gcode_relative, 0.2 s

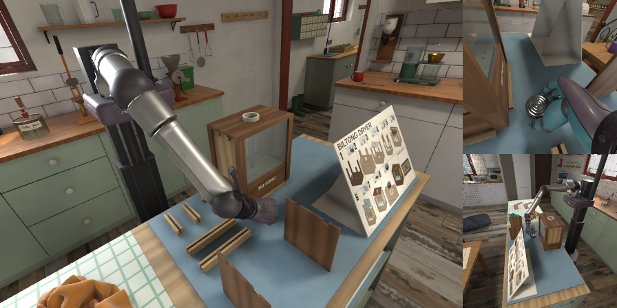R 595 183 42, -41 28 -87, 57 82 0, 33, tips 14 13 125, 15 79 126, 6 44 65, -10 42 58, -21 41 52. Base. Camera 969 -214 597, -68 53 -51, 65 76 -8

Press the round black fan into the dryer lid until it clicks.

G91 G1 X-0.5 Y0.0 Z17.9 A0.0 B0.0 C0.0 S17.8
M100 (thumb) 0.3 6.2 -1.0
M100 (index) 0.0 -7.7 -1.0
M100 (middle) 0.0 0.2 -1.5
M100 (little) -0.6 1.7 -1.5
